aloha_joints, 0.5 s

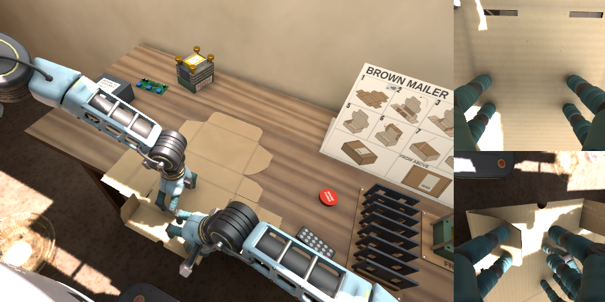R joints 93 60 -108 138 -93 50 166, 316 -63 905, 0 50 -87, 0 87 50, 40, tips 18 -28 131, 19 28 131, -19 28 131, -19 -28 131. L joints 111 11 -127 101 -73 55 78, 413 23 857, 0 0 -100, 100 1 0, 80, tips 19 48 131, 19 -48 131, -19 -48 131, -19 48 131. Torso joints 674. Base. Camera 172 -205 1512, 55 22 -81, 43 -90 5
[1.935, 0.197, -2.220, 1.770, -1.275, 0.964, 1.368, 0.72, 0.019, 0.048, 0.131, 0.019, -0.048, 0.131, -0.019, -0.048, 0.131, -0.019, 0.048, 0.131, 1.617, 1.043, -1.878, 2.409, -1.630, 0.865, 2.891, 0.36, 0.018, -0.028, 0.131, 0.019, 0.028, 0.131, -0.019, 0.028, 0.131, -0.019, -0.028, 0.131, 0.674, 0.000, 0.000, 0.000]

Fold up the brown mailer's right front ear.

[1.928, 0.194, -2.226, 1.767, -1.281, 0.958, 1.367, 0.72, 0.019, 0.048, 0.131, 0.019, -0.048, 0.132, -0.019, -0.049, 0.132, -0.019, 0.047, 0.132, 1.540, 0.929, -1.906, 2.355, -1.769, 0.807, 2.993, 0.36, 0.018, -0.027, 0.132, 0.019, 0.029, 0.131, -0.019, 0.028, 0.131, -0.019, -0.028, 0.131, 0.673, 0.000, 0.000, 0.000]
